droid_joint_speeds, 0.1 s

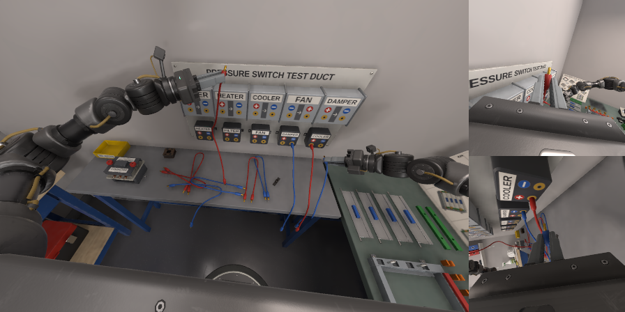R joints 71 65 -95 87 -17 27 134, 598 -355 1012, 45 73 -52, 1 -58 -81, 12. L joints 68 49 -58 114 -13 3 83, 585 95 1350, 42 -90 12, -91 -42 0, 12. Torso joints 842. Base. Head 6 49. Camera 128 7 1535, 66 7 -75, 10 -100 0

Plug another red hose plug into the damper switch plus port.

[0.02, -0.26, 0.03, -0.48, -0.07, 0.22, -0.04, 1.00, 0.12, -0.02, 0.06, -0.01, -0.08, -0.03, 0.12, 1.00, 0.006, 0.000, 0.000, 0.00, 0.00, 0.00]
